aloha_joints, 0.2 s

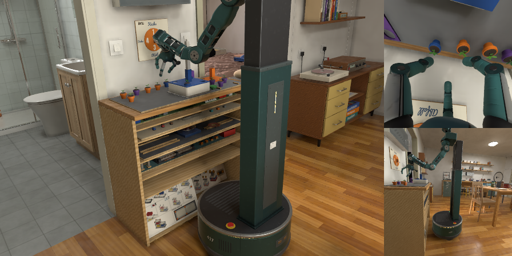R joints -17 30 86 -43 -108 -62, 609 64 943, 50 0 -86, 27 95 16, 68, tips 0 -42 152, 37 21 152, -37 21 153. Torso joints 713. Base. Camera -976 1150 1307, 72 -59 -37, -65 -76 -4
[-0.296, 0.523, 1.508, -0.750, -1.892, -1.076, 0.46, 0.000, -0.042, 0.152, 0.037, 0.021, 0.152, -0.037, 0.021, 0.153, 0.713, 0.000, 0.000, 0.000]

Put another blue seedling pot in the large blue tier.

[-0.287, 0.607, 1.366, -0.827, -1.809, -1.344, 0.46, 0.000, -0.042, 0.152, 0.037, 0.021, 0.152, -0.036, 0.021, 0.152, 0.713, 0.000, 0.000, 0.000]
